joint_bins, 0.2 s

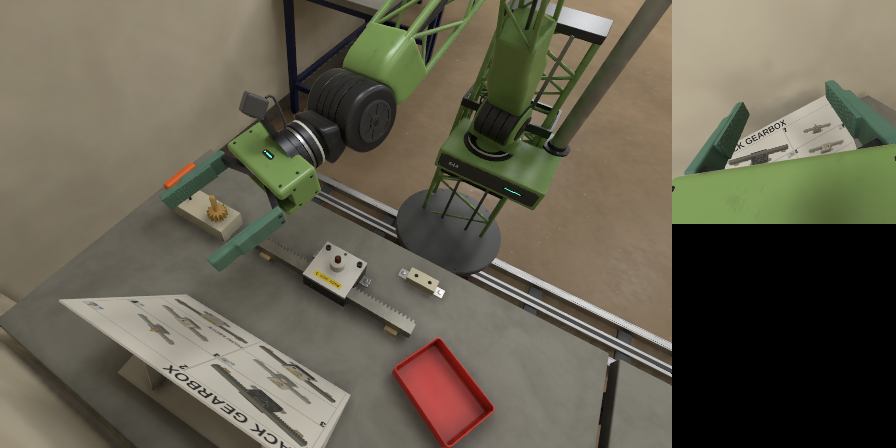R joints 10 25 95 14 -20 170, 1036 -189 427, 95 -25 -20, -26 -97 -4, 104. Torso joints 537. Base. Camera 1153 65 763, -51 -30 -81, -56 83 4

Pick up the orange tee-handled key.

128 128 128 128 128 128 255 128 127 154 111
